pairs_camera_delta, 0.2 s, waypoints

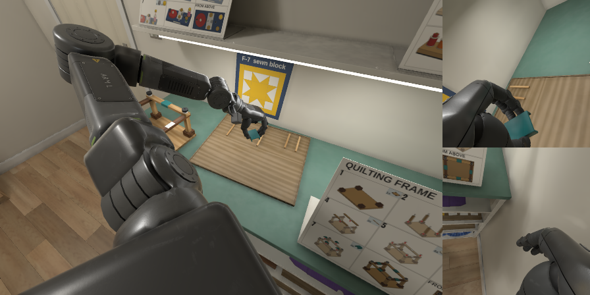R 431 488 103, -24 73 64, 92 -4 39, 96, tips 15 -12 123, 21 106 124, 4 106 125, -13 107 122, -28 104 102. L 120 -49 657, 14 66 74, -95 30 -9, 28, tips 15 -24 124, 24 -67 126, 6 -68 125, -10 -43 56, -22 -42 51. Base. Head 62 46. Camera 619, 0 -70 -72

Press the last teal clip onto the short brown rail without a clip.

R: position x=+0 y=+0 z=+0 rotation rx=+0.0 ry=+0.0 rz=+0.0 | L: position x=-21 y=-13 z=+5 rotation rx=-0.1 ry=-7.1 rz=-7.7 grip=-15 thumb thumb_x=+2 thumb_y=-17 thumb_z=-4 index index_x=-1 index_y=+9 index_z=-2 middle middle_x=+0 middle_y=+6 middle_z=-2 ring ring_x=+0 ring_y=+0 ring_z=+0 little little_x=+1 little_y=+0 little_z=+0 | base forward=+0 left=+0 turn_left=+0.0
